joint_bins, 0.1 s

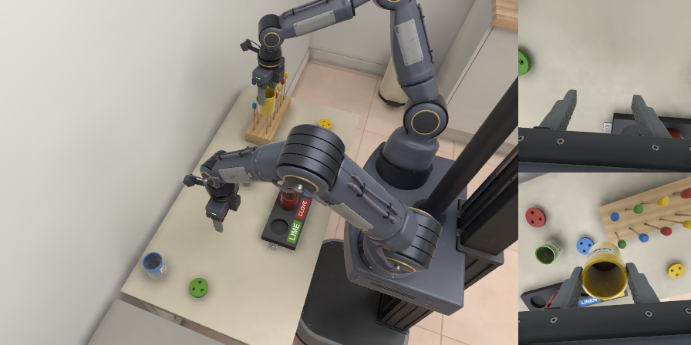R joints 2 33 13 85 -29 68 34, 520 -195 257, 1 0 -100, -21 -98 0, 53. L joints -6 43 -5 94 -23 46 19, 503 190 131, 0 0 -100, 0 -100 0, 70. Torso joints 584. Base. Camera 252 635 1023, 19 -56 -80, -94 -35 2

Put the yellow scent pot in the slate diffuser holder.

127 118 129 147 129 121 130 114 136 132 129 115 130 134 118 163 128 128 128 128
